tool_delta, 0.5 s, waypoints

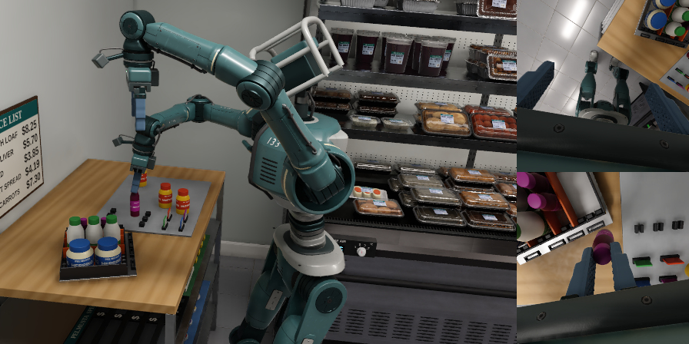R -346 667 1575, -19 98 -1, -7 0 100, 19. L -254 330 1191, 0 100 0, -28 0 96, 110. Base. Camera 850, 3 35 94, 100 -7 0

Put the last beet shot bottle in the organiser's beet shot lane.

R532423516501501495494 L500500500500500500500 B500500500
